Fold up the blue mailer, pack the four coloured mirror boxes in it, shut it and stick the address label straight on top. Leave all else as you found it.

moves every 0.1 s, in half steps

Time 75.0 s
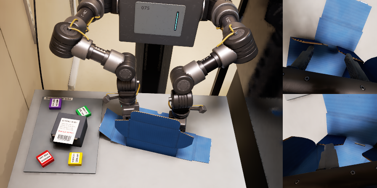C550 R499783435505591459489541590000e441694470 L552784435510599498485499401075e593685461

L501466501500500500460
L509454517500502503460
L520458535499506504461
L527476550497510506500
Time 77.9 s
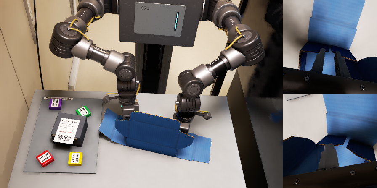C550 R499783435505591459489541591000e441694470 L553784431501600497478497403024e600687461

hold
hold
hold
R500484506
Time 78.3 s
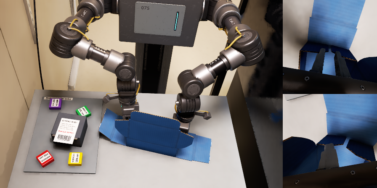C550 R499783435505591459489541591000e441694470 L553784431501600497478497403024e600687461

R499458516503496503500e500460508
R490432534512470511500e481436521
R472426553521442519500e459426533 L500512500
R449434561528426523500
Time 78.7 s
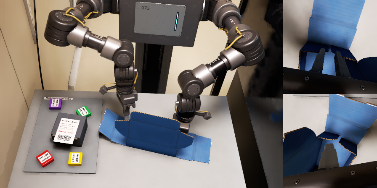C550 R496770443507595469463531588000e437684473 L553784431501600497478497403024e600687461

R429452565529422524500
R415482560529422524500
R409508555529422524500
R411538546529422524500
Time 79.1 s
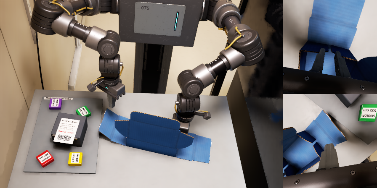C550 R479767455501599490420507560000e425678480 L553784431501600496478497403024e600687461

R419558537528426523500
R440564524522438520500e505524488
R462554511516454515500e516518485
R485532502509474508500
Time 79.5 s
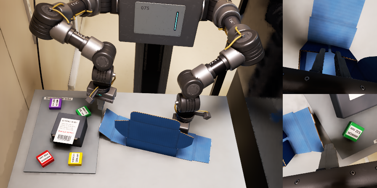C550 R468778459491600502403491524000e424682479 L553784431501600497478497403024e600687461

R494514500504490504500
hold
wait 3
R501500499
R501498499
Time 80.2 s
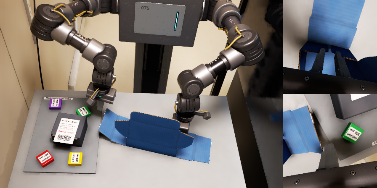C550 R468779459490599503403489522000e425683478 L553784431501600496478497403024e600687461

hold
R501500499
hold
hold
R501536496
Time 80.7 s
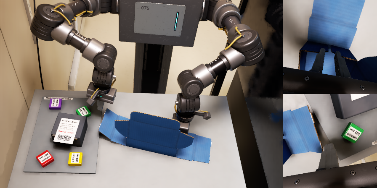C550 R468779459490599503403490522000e425682478 L553784431501600496478497403024e600687461

R500566494500498500500
R505560494
R512526492
R520500494
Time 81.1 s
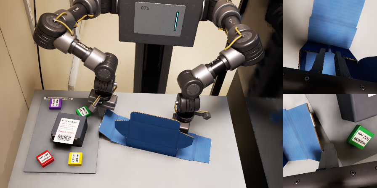C550 R470788458490599503403490521000e427689475 L553784431501600497478497403024e600687461

R524490495
R535470492498500493500
R549454488497500486500
R562448483495500473500
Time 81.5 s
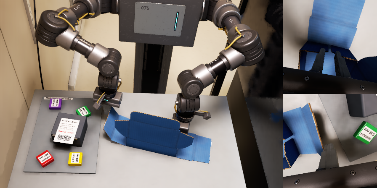C550 R477781457496600501402496522000e429686475 L553784431501600496478497403024e600687461

R566456485493500466500
R543474488495500473500
hold
R503500497
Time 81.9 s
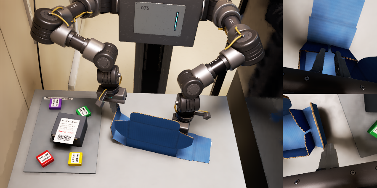C550 R484776455510599498403511522000e424686478 L553784431501600496478496403023e600687461

hold
hold
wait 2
R501504499
hold
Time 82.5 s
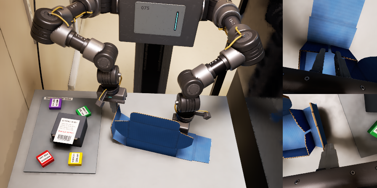C550 R484776455510599498403511522000e424686478 L553784431501600496478496403023e600687461

R501504499
hold
hold
hold
R501502499500500500540
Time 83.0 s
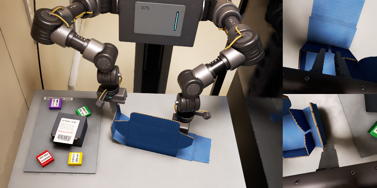C550 R484777455510599498403511522000e424686478 L553784431501600496478496403023e600687461

R501502499500500500540
R501502499500500500540
R501500499500500500540
R501500499500500500532
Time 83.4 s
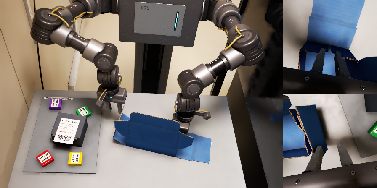C550 R484777455510599498403511522042e424686478 L553784431501600496478496403023e600687461

R501502499
hold
hold
R515510495498500487500e482514505
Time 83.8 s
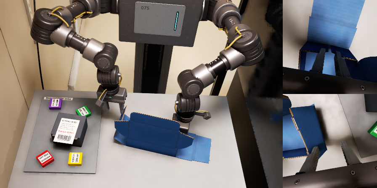C550 R484777455511599498403511522052e424686478 L553784431501600496478496403023e600687461

R539522490493500461500e446548518
R557528485488500445500
R560522485488500448500
R560514485491500462500
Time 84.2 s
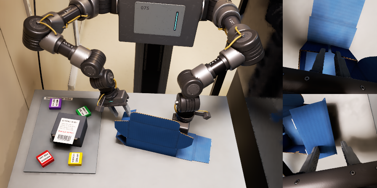C550 R495781453542591491412543520052e413698481 L553784431501600496478496403023e600687461

R557508485496500478500
R550506487498500496500
R542506490503500511500
R532510492505500524500
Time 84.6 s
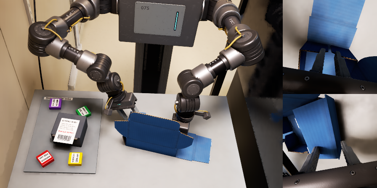C550 R504782451542590491412543520053e417701478 L553784431501600496478496403023e600687461

R524516495508500532500
R517520496509500541500
R511522497510500548500e630462462
R506528497512500546500e632472469
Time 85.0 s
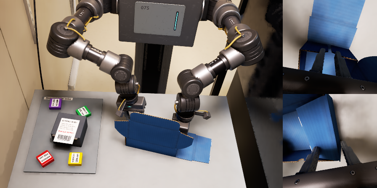C550 R507786450516599496404517522053e438695470 L553784431501600496478496403024e600687461

R506530497509500538500e608486480
R501534499505500527500
R499538499503500514500
R496532499502500507500
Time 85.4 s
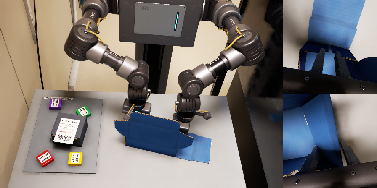C550 R507792450501600500402501522053e454694467 L553784431501600496478497403024e600687461

R497520497
hold
hold
hold
R492502500500500500460
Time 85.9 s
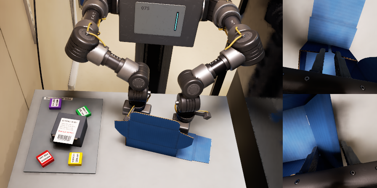C550 R507793450500600500402500522053e455696467 L553784431501600496478497403024e600687461

R483500504500500500460
R478500504500500500460
R479500502501500501464
R484500499
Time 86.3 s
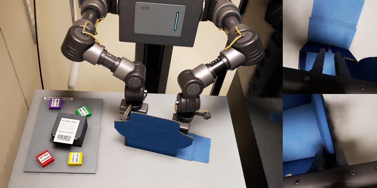C550 R504793451501600500402501522021e452696467 L553784431501600496478496403024e600687461

R489502500
hold
hold
hold
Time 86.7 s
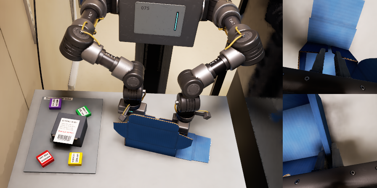C550 R503792451501600500402500522010e450695467 L553784431501600496478496403023e600687461

hold
R503506497500500500497
hold
hold
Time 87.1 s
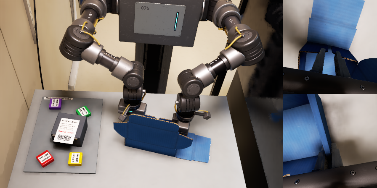C550 R503793451500600500402500522009e450695467 L553784431501600496478496403023e600687461

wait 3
R504508498
R503514497
R503520497
R503526497
R503532497
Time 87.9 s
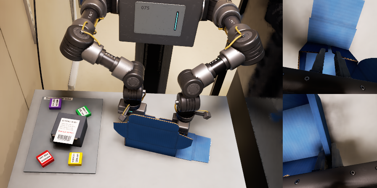C550 R502793451500600500402500522009e451696467 L553784431501600496478496403023e600687461

R504534498
R504530498
R504528498
hold
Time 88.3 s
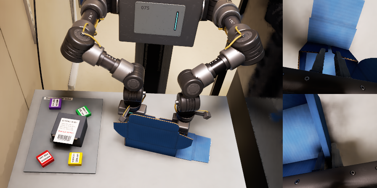C550 R502795451500600500402500522009e451698467 L553784431501600496478496403023e600687461

hold
hold
R504516498501500499495 L501486499501500499529e499482504
L506460500e505466510
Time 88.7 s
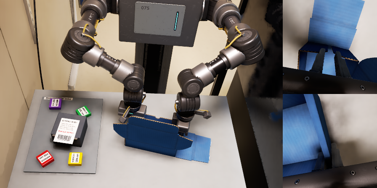C550 R502796451500600500402500522009e451698467 L553782431501600496478497403024e600686461

R504512498 L516448504e519456515
R503506497 L529458510501504501500
R493506490501496499500 L533484509504522498500
R480506484500494500500 L530508503507544495500
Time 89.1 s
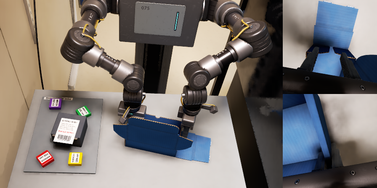C550 R502796450500600500402500520009e451698467 L558776433502600497469498405052e605679464

R459506473500492500500 L524522500508558491500
R443506467500490500500 L520524499508560491500
R436506463500488500500 L520522502508560491500e491512495
R436506463500488500500 L520524502507560493500e494514495
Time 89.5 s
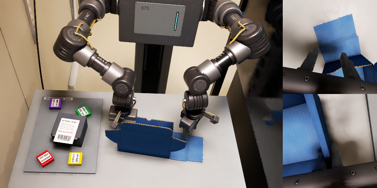C550 R492796444500600500401500513009e445697468 L563780433507600501434506425052e603680463

R438506461500488500500 L526524502507560493500e494514495
R438506461500488500500 L524524500507560493500e498520493
R436506463500486500500 L523522502508560491500e497518494
R438506464500488500500 L521522501508558491500e497518494
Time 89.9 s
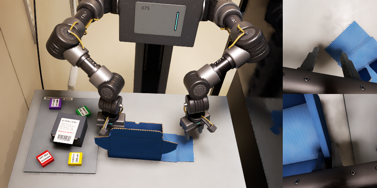C550 R480796437500600500400500504009e438696470 L568785434513599502410513459052e603684462

R448506471500490500500 L521524501508558491500e500520494
R461506478500494500500 L521522501507558493500
R478510485 L518520501505548494500
R490514493501498501500 L513514501504536496500
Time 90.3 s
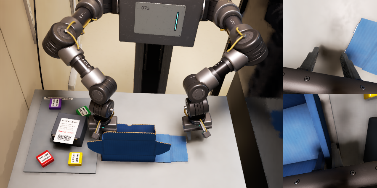C550 R474796434501600500400501500009e435696471 L571788434518598501402518494052e602686461

L506508500503520497500
L501504499
hold
hold
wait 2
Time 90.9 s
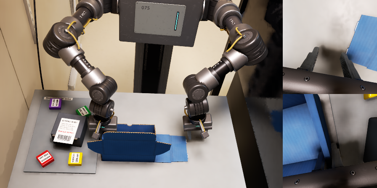C550 R474796434500600500400500500009e435696471 L572789434519598500402519500052e602686461

hold
L498502496
hold
hold
L497502497
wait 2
L500522497e503524494
L501542496e507544490
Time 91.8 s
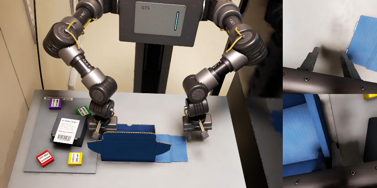C550 R474796434500600500400500499009e435696471 L572790434519598500402519500052e602688461

L500548497e504546490
L496536496499500499500e495532493
R496514499500500500500 L491520498
L487506496
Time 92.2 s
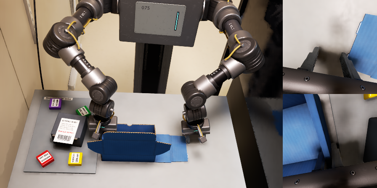C550 R474796433500600500400500499009e435696471 L572797434520598500402520500052e601695459

L486506498
L483504498
L486498498
L489488498
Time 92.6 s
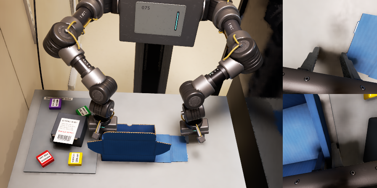C550 R474796433500600500400500499009e435696471 L571797434520598500402520499051e600695459

L489476498
L486464498500500503500
L483456498
R499514499 L474448498500500506500
